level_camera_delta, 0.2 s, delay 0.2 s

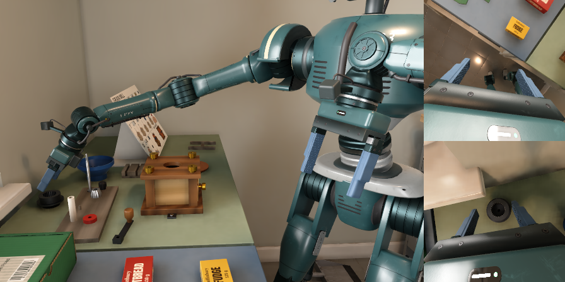R -462 365 863, -57 82 -4, -7 1 100, 73. L 197 212 513, -29 95 -12, -39 0 92, 102. Base. Camera 444, 0 28 96, 100 0 0

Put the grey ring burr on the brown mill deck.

R500511501500500500500 L500500500 B500500500
